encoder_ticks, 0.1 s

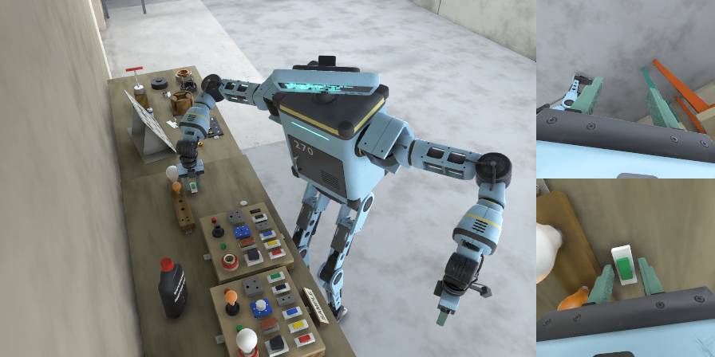R joints 81 83 -96 107 -102 62 -35, 348 -486 30, 0 0 -100, -88 48 0, 38. L joints 66 106 -80 100 96 -60 96, 249 646 107, 0 1 -100, 97 24 0, 68. Torso joints 479. Base. Camera 1151 802 1258, -55 -55 -63, -70 72 -2
2975,2996,961,3260,884,2752,1647,38,2797,3259,1141,3181,3143,1368,3145,68,479,0,0,2048

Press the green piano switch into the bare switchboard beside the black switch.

2975,2996,961,3260,885,2752,1652,38,2797,3259,1141,3181,3143,1368,3145,68,479,0,0,2048
